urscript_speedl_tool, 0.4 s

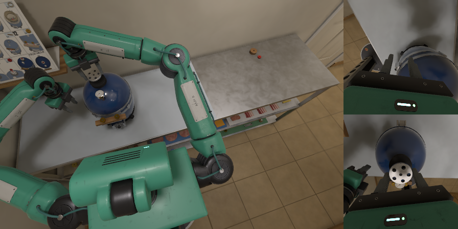R -354 571 457, 0 100 0, 88 0 48, 61. L -491 689 359, -1 100 -1, 21 1 98, 40. Base. Camera 940, -1 91 41, 100 1 0

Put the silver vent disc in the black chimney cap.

speedl(in_tool([0.008, 0.002, 0.016, 0.00, 0.00, 0.00]), a=5) # right
rq_move(137) # right
speedl(in_tool([0.000, 0.000, 0.000, 0.00, 0.00, 0.00]), a=5) # left
rq_move(162) # left
set_base([0.000, 0.000, 0.000])
